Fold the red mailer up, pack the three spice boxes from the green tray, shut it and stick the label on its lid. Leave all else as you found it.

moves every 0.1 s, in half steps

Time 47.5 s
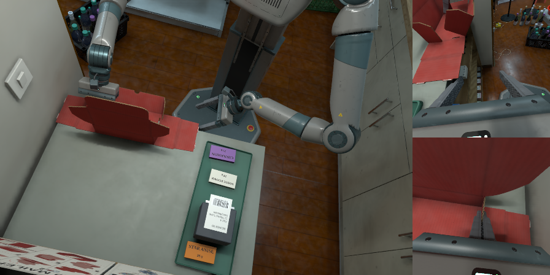C563 R435763382492585448401500515002e445704501 L528777406429570504511505599109e638697356

hold
hold
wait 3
L498500496
hold
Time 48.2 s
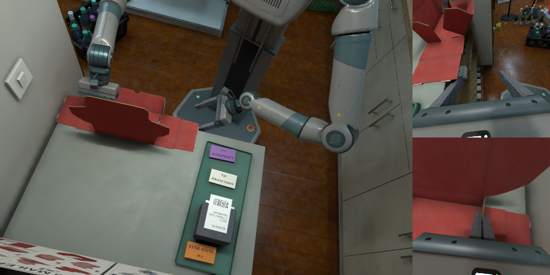C563 R435763382492585448401500515002e445704501 L528778406429570504511506599109e638697356

hold
hold
hold
L492482501
L482464504
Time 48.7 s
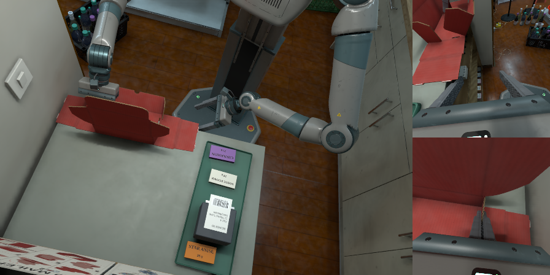C563 R435763382492585448401500515002e445704501 L527777406429570504511506599109e638697356

L463452507
L446452510
L435458512500498500500
L433462511500498497500e421494490
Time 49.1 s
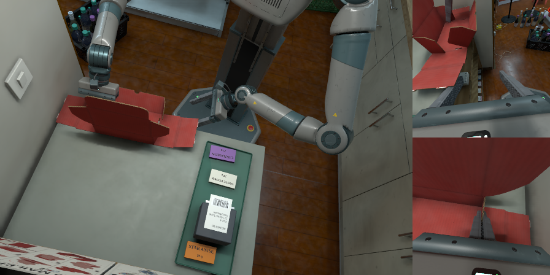C563 R435763382492585448401500515002e445704501 L520769407429570503510506599109e631696354

L445458507495492489500
L460448501491486479500
L472448494488480469500
L475450490484476464500
